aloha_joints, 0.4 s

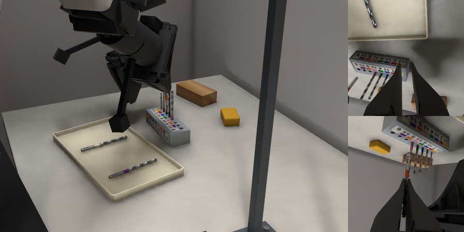R joints 41 25 118 -18 102 4, 458 4 104, 74 37 -56, -48 87 -5, 4. L joints 24 32 102 27 83 26, 427 96 59, 25 -24 -94, 1 97 -25, 15. Camera 84 -642 417, 46 77 -44, 86 -52 0
[0.411, 0.550, 1.784, 0.472, 1.448, 0.453, 0.20, 0.714, 0.439, 2.063, -0.321, 1.772, 0.074, 0.05]

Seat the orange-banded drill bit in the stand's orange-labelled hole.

[0.455, 0.477, 1.924, 0.306, 1.527, 0.395, 0.20, 0.659, 0.524, 2.007, -0.346, 1.680, 0.077, 0.00]
